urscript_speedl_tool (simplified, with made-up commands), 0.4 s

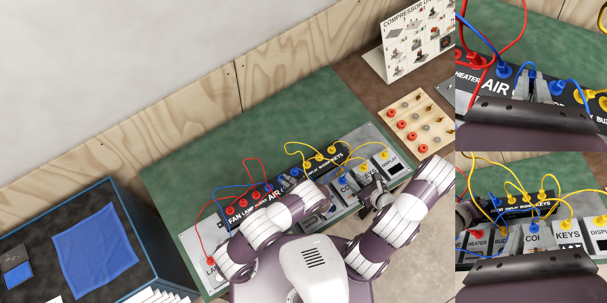R 303 1417 465, -43 61 67, 84 -1 55, 34. L 49 1488 506, -53 57 63, 77 1 64, 15. Base. Camera 1554, -11 91 39, 99 12 0

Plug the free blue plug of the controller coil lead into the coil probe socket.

right: speedl(in_tool([0.127, -0.003, 0.125, 0.19, 0.08, -0.15]), a=5)
right: rq_move(164)
left: speedl(in_tool([0.000, 0.000, 0.001, 0.00, 0.00, 0.00]), a=5)
left: rq_move(255)
set_base([0.000, 0.000, 0.000])
